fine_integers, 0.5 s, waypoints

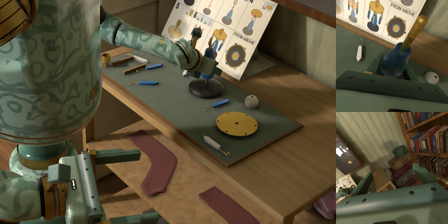R 359 -391 1085, 87 49 -7, 46 -85 -25, 110. L 358 497 810, 34 74 -58, 91 -41 2, 52. Base. Camera 513 -1008 1656, -15 81 -56, 98 21 4
35917,-39058,108491,-19704,-2627,-17178,11000,35850,49657,81021,-20267,-13318,-10706,5244,0,0,0

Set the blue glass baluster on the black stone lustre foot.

35907,-39100,108472,-19696,-2625,-17183,11000,35844,49594,78505,-20319,-13313,-10668,4241,12,-8,-4
